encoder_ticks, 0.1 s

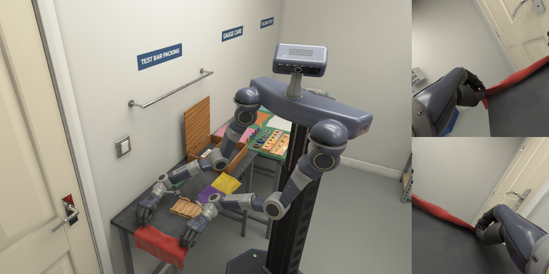R joints 43 27 -26 40 104 -55 -105, 595 -274 827, 49 40 -77, 69 35 63, 0, tips 14 45 122, 21 56 125, 4 56 124, -12 50 121, -28 54 109. L joints -51 29 -20 36 -70 -78 121, 498 -82 826, 62 15 -77, -70 -35 -63, 0, tips 16 -46 122, 21 -58 125, 3 -56 124, -13 -57 120, -27 -55 109. Torso joints 680. Base. Camera 906 694 1831, -49 -73 -48, -84 55 1
2533,2356,1747,2500,3227,1422,852,0,14,45,122,21,56,125,4,56,124,-12,50,121,-28,54,109,1465,2375,1822,2458,1254,1155,3427,0,16,-46,122,21,-58,125,3,-56,124,-13,-57,120,-27,-55,109,680,0,0,2048

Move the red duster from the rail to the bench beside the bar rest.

2567,2334,1748,2521,3208,1395,850,0,17,57,117,20,47,121,4,52,123,-12,50,121,-28,54,109,1437,2374,1822,2457,1266,1131,3433,1,17,-60,116,20,-48,122,4,-53,123,-13,-57,121,-28,-55,109,680,0,0,2048
